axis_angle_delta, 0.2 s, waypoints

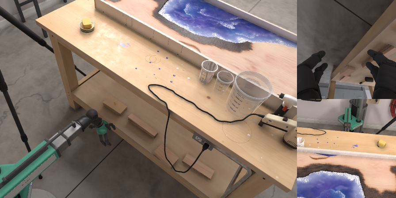R 578 409 431, 39 -10 -92, 26 96 0, 106, tips 19 -61 146, 18 61 147, -18 61 147, -18 -61 147. Camera 616 -393 1870, 14 60 -79, 99 -12 9

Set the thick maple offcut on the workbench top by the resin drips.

position: 0.0 0.0 -2.6; rotation: -0.27 -0.96 0.00 1.0; gripper: 10.6; thumb: 0.0 0.0 0.0; index: 0.0 0.0 0.0; middle: 0.0 0.0 0.0; ring: 0.0 0.0 0.0
